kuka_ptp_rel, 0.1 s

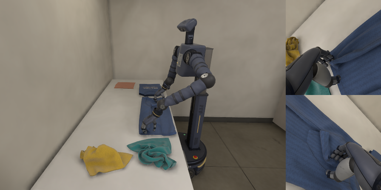R joints 10 10 -71 115 -17 -102 72, 291 32 834, -13 0 -99, 99 -9 -13, 40, tips 15 19 125, 21 74 125, 4 74 125, -12 75 122, -28 77 109. L joints 5 77 -37 90 72 -29 6, 432 503 830, -13 1 -99, -99 9 13, 40, tips 15 -19 124, 21 -74 125, 4 -74 125, -13 -75 121, -27 -77 109. Torso joints 784. Base. Camera 530 1455 1487, -5 -93 -38, -100 5 0

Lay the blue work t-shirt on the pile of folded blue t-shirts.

R: PTP_REL {A1 -0.87, A2 -0.11, A3 -0.45, A4 0.60, A5 -0.34, A6 -0.61, A7 0.19}
R: GRIP(39.9)
L: PTP_REL {A1 -1.94, A2 1.80, A3 -0.35, A4 1.26, A5 -0.15, A6 2.22, A7 1.45}
L: GRIP(40.5)
